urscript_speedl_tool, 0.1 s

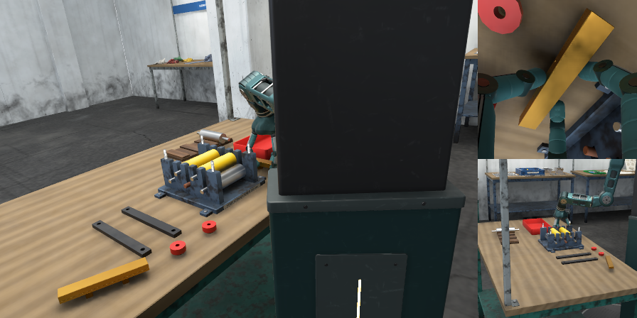R 54 384 946, -8 99 -8, -64 -11 -76, 42, tips 0 -22 149, 28 16 153, -28 16 154. Base. Camera 411, -3 36 93, 100 9 0

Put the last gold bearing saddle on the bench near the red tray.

speedl(in_tool([-0.001, 0.008, -0.057, 0.00, 0.00, 0.00]), a=5)
rq_move(164)
set_thumb([0.000, -0.048, 0.012])
set_index([0.013, 0.007, 0.000])
set_middle([0.000, 0.000, 0.000])
set_base([0.000, 0.000, 0.00])
